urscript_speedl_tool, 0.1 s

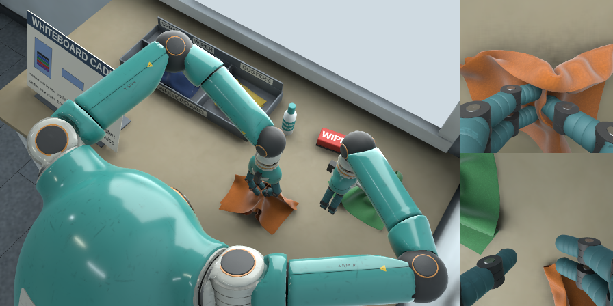R 299 1134 576, 0 100 -1, -60 -1 -80, 34, tips 0 -26 146, 12 25 147, -12 25 147. L 118 1197 631, 0 100 0, 80 0 -60, 0, tips 0 12 145, 12 -3 146, -12 -5 147. Base. Camera 1264, 2 85 53, 100 -3 0

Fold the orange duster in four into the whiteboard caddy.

speedl(in_tool([0.000, 0.000, 0.000, 0.00, 0.00, 0.00]), a=5) # right
rq_move(186) # right
set_thumb([0.000, 0.000, 0.000]) # right
set_index([0.000, 0.000, 0.000]) # right
set_middle([0.000, 0.000, 0.000]) # right
speedl(in_tool([0.025, -0.018, -0.120, 0.00, 0.00, 0.00]), a=5) # left
rq_move(255) # left
set_thumb([0.000, 0.000, 0.000]) # left
set_index([0.000, 0.000, 0.000]) # left
set_middle([0.000, 0.000, 0.000]) # left
set_base([0.000, 0.000, 0.00])
